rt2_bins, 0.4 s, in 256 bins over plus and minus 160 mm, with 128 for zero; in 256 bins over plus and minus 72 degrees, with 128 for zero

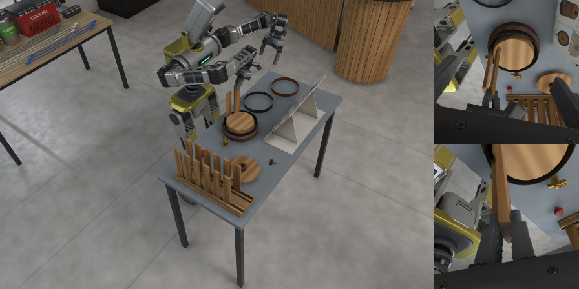R 267 71 277, -18 -30 -94, 90 -44 -3, 11. L 336 263 382, -11 -33 -94, 95 -31 0, 110. Base. Camera 1235 -1187 1499, -46 51 -73, 78 63 -6

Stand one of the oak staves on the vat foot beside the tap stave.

0 113 130 124 128 129 125 254 128 128 128 128 128 128 0 128 128 128
